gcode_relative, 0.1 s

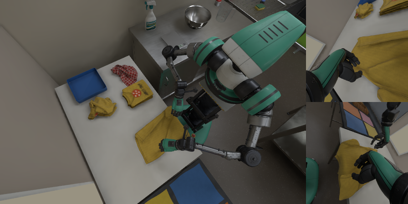R 328 -50 917, 0 1 -100, 59 81 1, 23, tips 15 28 124, 21 66 125, 4 66 125, -12 66 121, -27 68 109. L 532 97 909, 0 0 -100, -76 65 0, 22, tips 15 -28 124, 21 -65 125, 4 -65 125, -12 -66 122, -27 -68 109. Base. Camera 743 164 1916, -28 -34 -90, -83 55 5

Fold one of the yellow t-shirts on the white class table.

T1 G91 G1 X16.9 Y-2.3 Z4.2 A0.2 B-0.1 C-2.4 S22.9
T2 G91 G1 X2.7 Y1.9 Z3.0 A-0.1 B-0.2 C1.0 S22.1
